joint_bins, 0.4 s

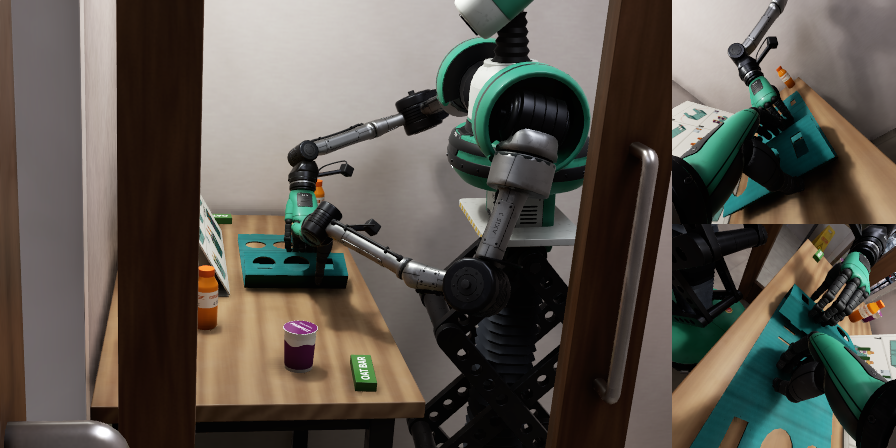R joints 34 65 -52 104 95 -63 -71, 378 -235 18, 2 -8 -100, -7 99 -8, 14, tips 15 32 124, 21 61 125, 4 62 125, -12 62 122, -28 64 109. L joints 16 19 -38 104 68 -61 -53, 364 -78 50, 2 -39 -92, -7 92 -39, 80, tips 15 3 124, 21 -91 125, 4 -92 125, -12 -90 121, -26 -87 110. Torso joints 298. Base. Camera 466 1771 699, -7 -95 -29, -100 6 6

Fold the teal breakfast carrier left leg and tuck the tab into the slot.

128 127 128 127 128 128 128 63 128 128 128 127 129 128 128 128 128 128 128 128 128 128 128 151 117 107 123 87 104 170 222 128 129 128 128 124 128 127 126 128 128 126 128 128 124 127 128 128 128 128
